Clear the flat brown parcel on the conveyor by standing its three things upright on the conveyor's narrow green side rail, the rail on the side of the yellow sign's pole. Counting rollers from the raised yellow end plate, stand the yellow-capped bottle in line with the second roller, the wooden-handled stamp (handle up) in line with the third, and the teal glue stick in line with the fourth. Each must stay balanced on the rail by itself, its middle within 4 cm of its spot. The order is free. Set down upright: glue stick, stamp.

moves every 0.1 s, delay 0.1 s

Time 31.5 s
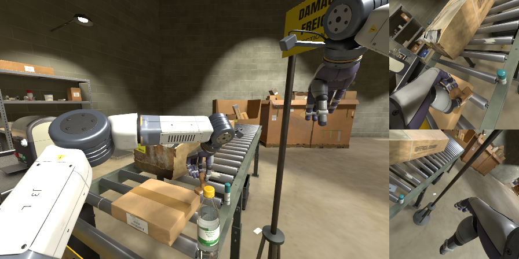C510 R579510344500600500546500589096t515488623i521606624m504606625r487607622l472604602e586514260 L511571375500600500556500417024t515473624i521433625m504434625r488439621l473436610e450520325

L529550489500480500500
L524544491500483500500e537518507
L517535493500487500500e528514504
L510523496500492499500
L504512498
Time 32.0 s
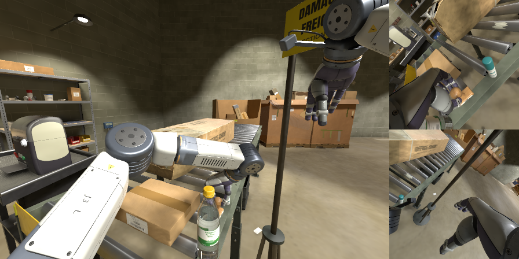C510 R579510344500600500546500589096t515488623i521606624m504606625r487607622l472604602e586514260 L523591370500600500577501437024t515473624i521433625m504434625r488439621l473436610e466528328

hold
L500500500500500500500
hold
hold
L500500500
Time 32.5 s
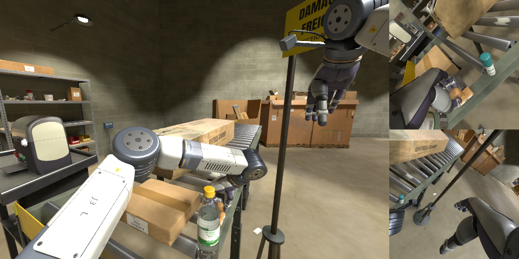C510 R579510344500600500546500589096t515488623i521606624m504606625r487607622l472604602e586514260 L524593370500600500579500438024t515473624i521433625m504434625r488439621l473436610e467529329

L500502500
L500504500500499501500
L500505500
L500505500
L500505500
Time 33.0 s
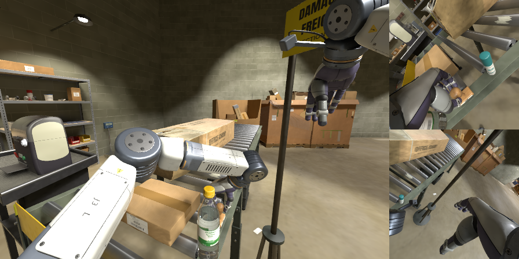C510 R579510344500600500546500589096t515488623i521606624m504606625r487607622l472604602e586514260 L524595370499600500579501439024t515473624i521433625m504434625r488439621l473436610e468529329

L500505500
L500505500
L500500500
hold
hold
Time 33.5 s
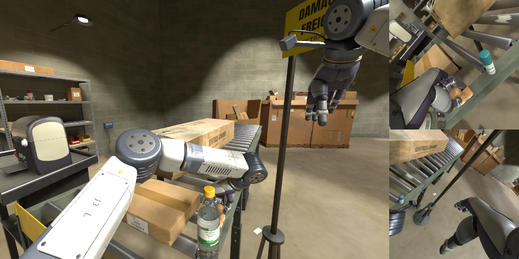C510 R579510344500600500546500589096t515488623i521606624m504606625r487607622l472604602e586514260 L524596370499600500579501439024t515473624i521433625m504434625r488439621l473436610e468530329

L500500500
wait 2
L500500500500501500500t501485496i499509498m501506498
Lt500494498i500504499m500503499
L500500500500501500500t500501500i500499500m500499500r500499500l500499500
Lt500503500i500497500m500497500r500497500l500497500
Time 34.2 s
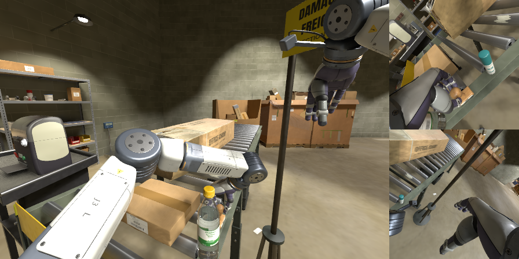C510 R579510344500600500546500589096t515488623i521606624m504606625r487607622l472604602e586514260 L524596370499600500578501438026t515474624i521432625m504434625r488439621l473436610e467530329

L500496500t500504500i500495500m500495500r500495500l500495500
L500490500500499500500t500514500i500485500m500485500r500483500l500482500
L498479501t500522500i500479500m500478500r500477501l500477499
L496471503t500518500i500484500
L490465509r500487500l501491499
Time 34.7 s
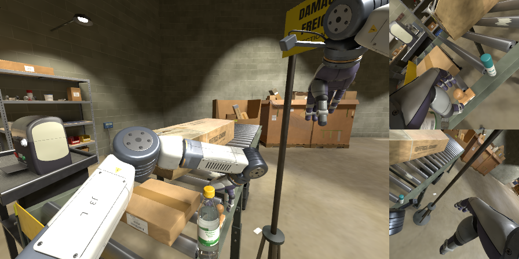C510 R579510344500600500546500589096t515488623i521606624m504606625r487607622l472604602e586514260 L523589370499600500579501439067t515494624i521411625m504412626r488416622l472413609e466527328

L482463515
L473464522l500498500e481487495
L468467526l500498499e479489496
L467471527r500499500e480492497
L470476524e483495498
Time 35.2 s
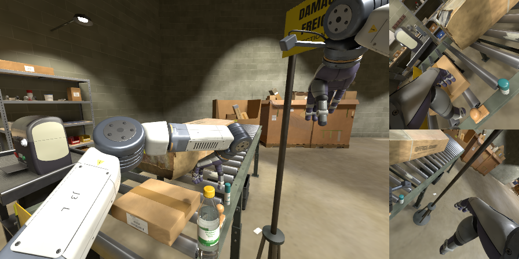C510 R579510344500600500546500589096t515488623i521606624m504606625r487607622l472604602e586514260 L511572381499600500579500439072t515497624i522410625m504409625r488410622l473411609e458522326

L478482518500500500500l499497499
L486489512
L494495505
hold
L500500500
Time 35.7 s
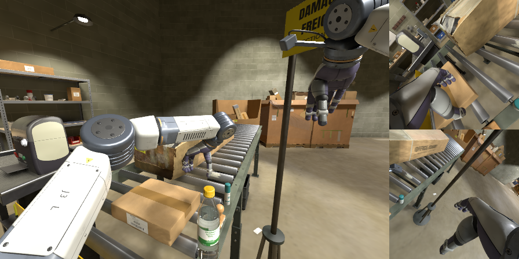C510 R579510344500600500546500589096t515488623i521606624m504606625r487607622l472604602e586514260 L505567386500600500579500439072t515497624i522410625m504409625r488409622l473410609e454521326

hold
hold
hold
hold
hold
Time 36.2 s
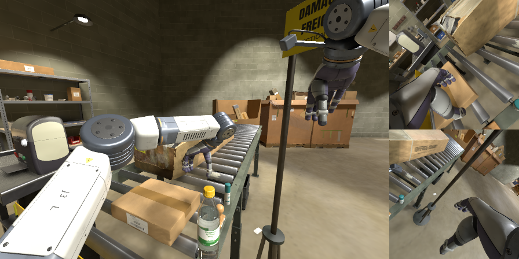C510 R579510344500600500546500589096t515488623i521606624m504606625r487607622l472604602e586514260 L505567386499600500579500439072t515497624i522410625m504409625r488409622l473410609e454521326

hold
hold
hold
hold
hold
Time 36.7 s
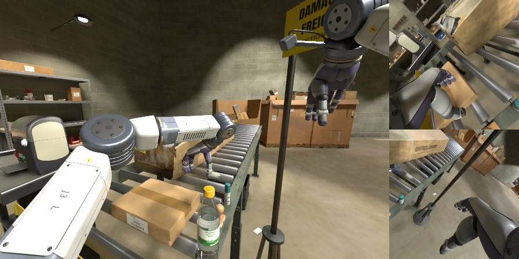C510 R579510344500600500546500589096t515488623i521606624m504606625r487607622l472604602e586514260 L505567386499600500579500439072t515497624i522410625m504409625r488409622l473410609e454521326

done
